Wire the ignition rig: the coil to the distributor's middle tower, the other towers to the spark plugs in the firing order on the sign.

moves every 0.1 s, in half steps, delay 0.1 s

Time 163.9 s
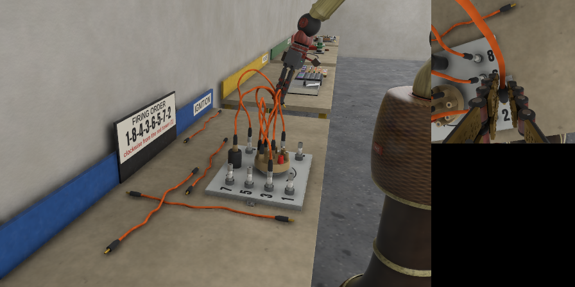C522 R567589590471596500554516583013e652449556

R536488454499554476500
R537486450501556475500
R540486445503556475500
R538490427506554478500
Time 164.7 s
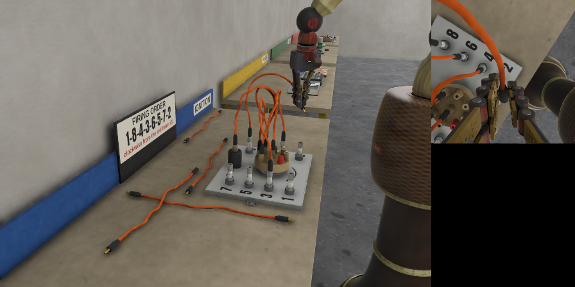C522 R580586562503598519596492525013e651443542

R478524380538478525500
R471526385538468527500
R470530390540464529500
R468530392540464529500
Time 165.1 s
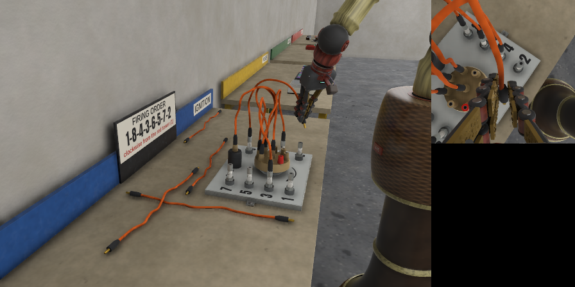C522 R575591536485588545593498536013e650450526

R466530393540464529500
R455536415538464527500
R434546456533468524500
R425548503522478518500
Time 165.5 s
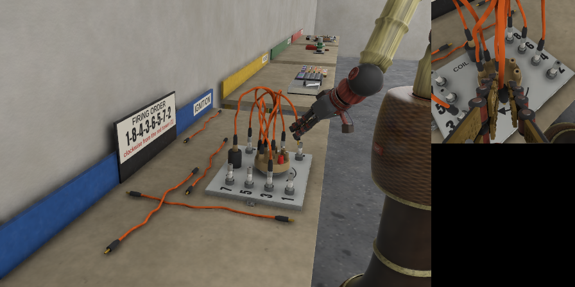C522 R567598515456566561581500558013e646466508

R431538540510488508500
R448524555
R465512550
R482506532
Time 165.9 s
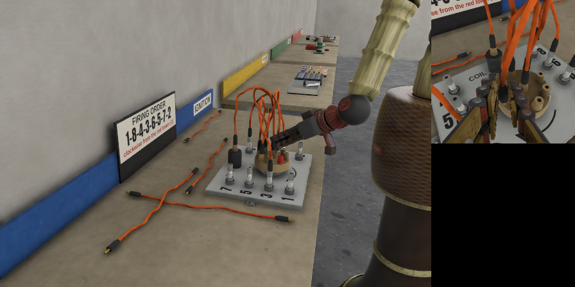C522 R553607518445556562575499566013e638479506

R495502515
hold
hold
hold
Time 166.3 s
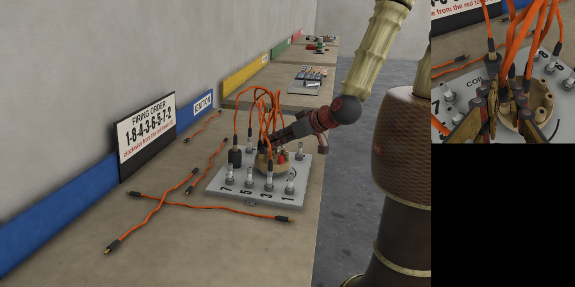C522 R551608522445556562575500566013e636480507

hold
R501496504
R499496506
R498498509
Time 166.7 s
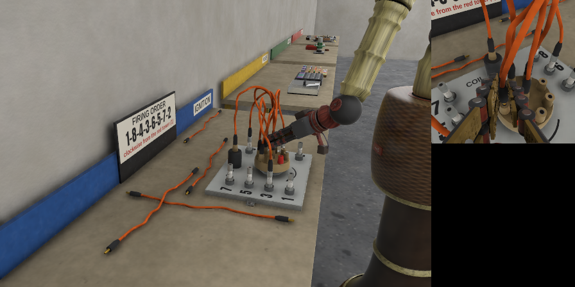C522 R550608522445556562575500566013e636480507

R500498508
hold
hold
hold
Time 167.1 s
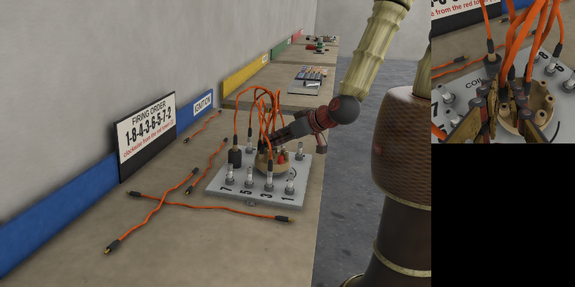C522 R550608523445556562575500566013e636480508

R502504502501500504500
R502510502
R504514501501500504500e485514489
R502510502
R502510502
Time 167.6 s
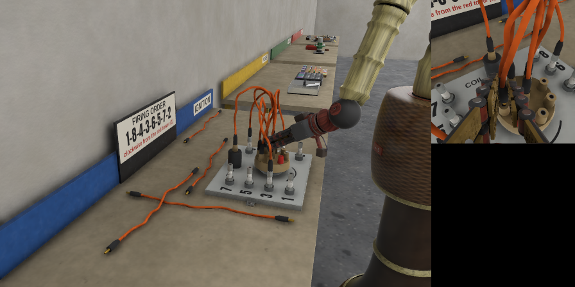C522 R550610523444555563575501566013e635482507

R502510502
R503506504
R503502504
hold
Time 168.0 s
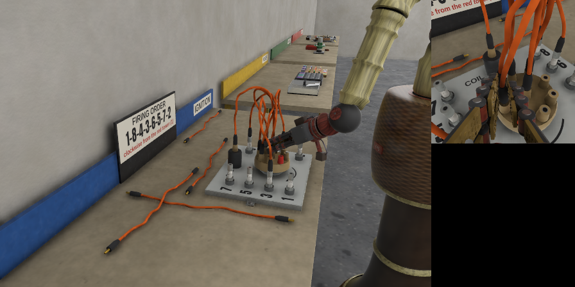C522 R550612523444554563575501566013e633484506

hold
R503510504
R501522506
R501522506
R501516506500498500500
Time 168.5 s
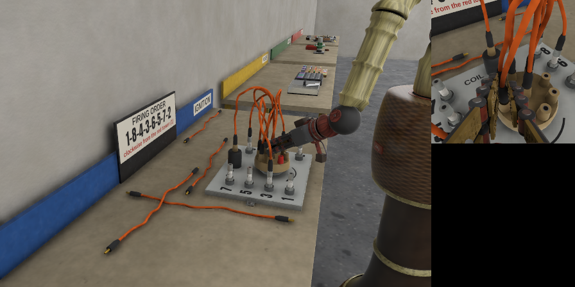C522 R550614523444554563575501566013e633485506

R501516506
R501518506
R501518506498500498500
hold
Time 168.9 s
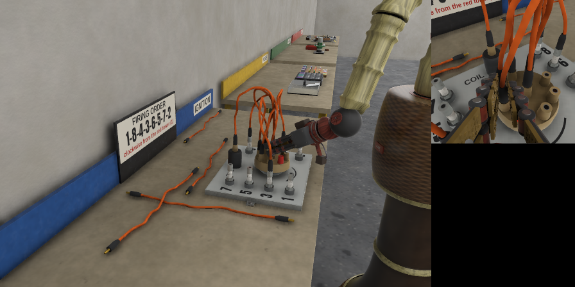C522 R550614523443553563575502566013e632487505

R501506506
R503496504
R503494504
hold
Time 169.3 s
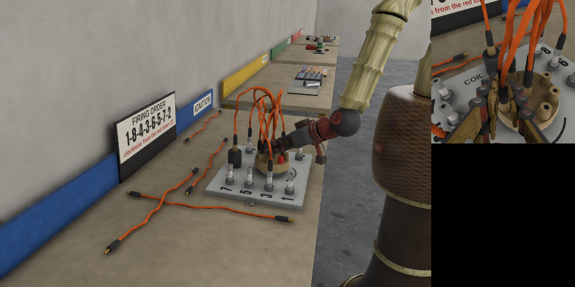C522 R550614523444554563575502566013e633486505

hold
R503494504500500500514
hold
hold
hold
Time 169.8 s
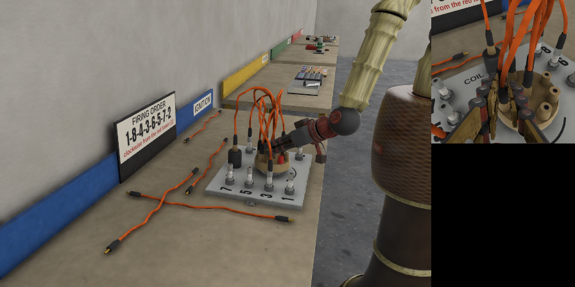C522 R550614523444554562575502566013e633485506

hold
hold
hold
hold
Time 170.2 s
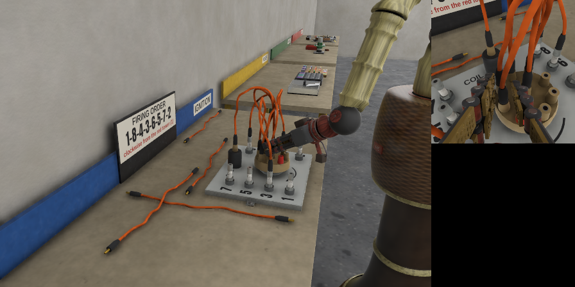C522 R550614523444554562575502566027e633485506

hold
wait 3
R504496501
R504496499
hold
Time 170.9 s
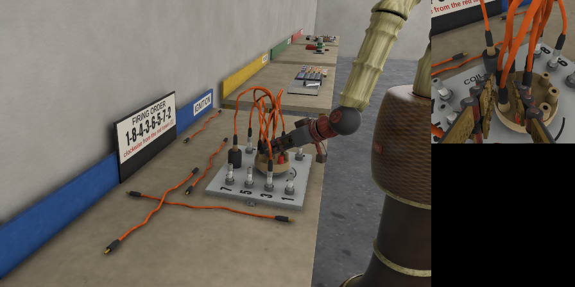C522 R550614523444554562575502566027e633485506

hold
hold
R516490487
R533480469
R551466449
